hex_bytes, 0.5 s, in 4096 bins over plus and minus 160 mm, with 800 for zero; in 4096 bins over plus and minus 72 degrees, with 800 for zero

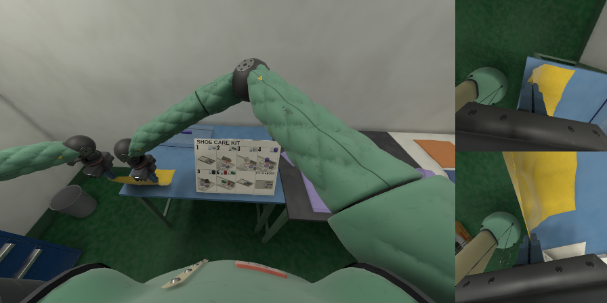R -341 630 379, 14 99 -1, 6 0 100, 2. L -549 628 392, 1 100 0, 6 0 100, 2. Base. Head 0 48. Camera 773, 1 75 66, 100 -1 0

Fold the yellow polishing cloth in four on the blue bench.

828ACE8D67FF7E77FEFF5809B0D8E8800800800FF3800800800800800
